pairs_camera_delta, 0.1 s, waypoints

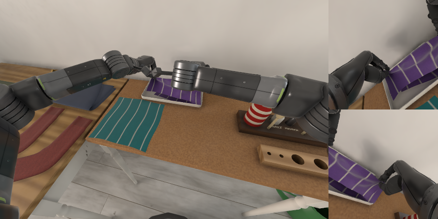R 127 -116 553, 28 36 89, 30 -91 28, 0, tips 14 35 123, 22 46 124, 6 53 122, -10 43 56, -22 42 51. L -49 -166 629, 28 36 89, -41 88 -23, 0, tips 19 -39 124, 28 -50 126, 5 -41 122, -10 -43 56, -22 -42 51. Base. Head 12 36. Camera 452, -4 -68 -73

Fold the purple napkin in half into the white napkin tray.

R: position x=+0 y=+0 z=+1 rotation rx=+0.2 ry=-1.4 rz=-0.2 thumb thumb_x=+3 thumb_y=+23 thumb_z=-9 index index_x=-3 index_y=-13 index_z=-6 middle middle_x=+0 middle_y=-5 middle_z=-2 ring ring_x=+0 ring_y=-1 ring_z=+0 little little_x=+1 little_y=-1 little_z=+1 | L: position x=-2 y=-1 z=-3 rotation rx=+0.0 ry=-1.3 rz=+0.0 thumb thumb_x=-1 thumb_y=-25 thumb_z=-12 index index_x=-8 index_y=+15 index_z=-6 middle middle_x=-1 middle_y=+6 middle_z=-5 ring ring_x=+0 ring_y=+0 ring_z=+0 little little_x=+0 little_y=+0 little_z=+0 | base forward=-1 left=+0 turn_left=+0.0 | head pan=-0.1 tilt=+0.0
